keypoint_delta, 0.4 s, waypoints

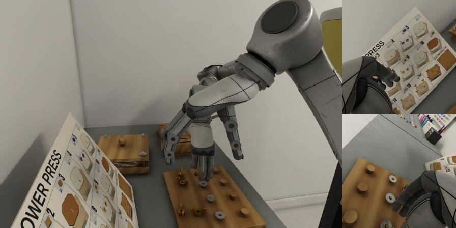R 107 387 573, 0 100 0, -8 0 -100, 27, tips 15 29 134, 25 73 136, 7 72 135, -11 44 71. L 63 197 356, 0 100 0, 100 0 5, 104, tips 9 10 133, 25 -112 135, 6 -113 135, -11 -113 131. Base. Camera 454, 1 33 94, 100 -2 0

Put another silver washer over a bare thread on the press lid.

R500538501502500499502500499t500500500i500500500m500500499r500500500 L500500500 B500500500
